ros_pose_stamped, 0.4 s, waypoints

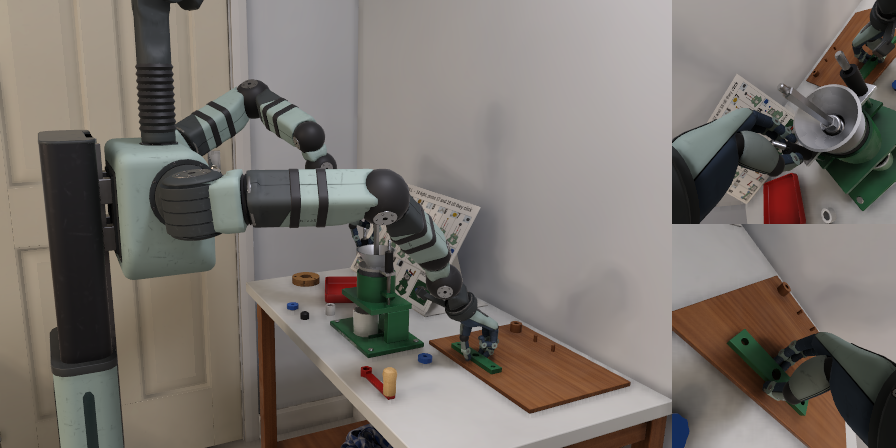R 642 -195 22, 0 0 -100, 100 0 0, 24, tips 12 19 105, 20 55 106, 5 55 105, -8 34 55. L 513 73 211, 3 0 -100, -100 7 -3, 14, tips 13 -24 105, 20 -50 105, 5 -52 105, -8 -36 47. Base. Camera -131 -1227 609, 39 89 -24, 92 -40 0
right_pose: {position: {x: 0.6423, y: -0.1953, z: 0.0224}, orientation: {x: -0.707, y: -0.708, z: -0.002, w: 0.001}}
right_gripper: {position: 0.0237}
right_thumb: {thumb_x: 0.0125, thumb_y: 0.0188, thumb_z: 0.1045}
right_index: {index_x: 0.0202, index_y: 0.0547, index_z: 0.1057}
right_middle: {middle_x: 0.0054, middle_y: 0.0554, middle_z: 0.1053}
right_ring: {ring_x: -0.0081, ring_y: 0.0337, ring_z: 0.0555}
left_pose: {position: {x: 0.5127, y: 0.0726, z: 0.2115}, orientation: {x: -0.681, y: 0.732, z: -0.008, w: 0.010}}
left_gripper: {position: 0.0137}
left_thumb: {thumb_x: 0.0131, thumb_y: -0.0245, thumb_z: 0.1046}
left_index: {index_x: 0.0204, index_y: -0.0501, index_z: 0.1052}
left_middle: {middle_x: 0.0051, middle_y: -0.0516, middle_z: 0.1049}
left_ring: {ring_x: -0.0082, ring_y: -0.0360, ring_z: 0.0468}
base: {forward: 0.0000, left: 0.0000, turn_left: 0.000}

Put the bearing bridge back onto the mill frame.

right_pose: {position: {x: 0.6406, y: -0.1955, z: 0.0202}, orientation: {x: -0.706, y: -0.708, z: 0.001, w: 0.003}}
right_gripper: {position: 0.0065}
right_thumb: {thumb_x: 0.0144, thumb_y: 0.0398, thumb_z: 0.0992}
right_index: {index_x: 0.0189, index_y: 0.0457, index_z: 0.1030}
right_middle: {middle_x: 0.0044, middle_y: 0.0460, middle_z: 0.1020}
right_ring: {ring_x: -0.0081, ring_y: 0.0337, ring_z: 0.0521}
left_pose: {position: {x: 0.5131, y: 0.0726, z: 0.2111}, orientation: {x: -0.683, y: 0.730, z: -0.008, w: 0.010}}
left_gripper: {position: 0.0292}
left_thumb: {thumb_x: 0.0130, thumb_y: -0.0180, thumb_z: 0.1046}
left_index: {index_x: 0.0204, index_y: -0.0601, index_z: 0.1052}
left_middle: {middle_x: 0.0051, middle_y: -0.0606, middle_z: 0.1049}
left_ring: {ring_x: -0.0082, ring_y: -0.0340, ring_z: 0.0518}
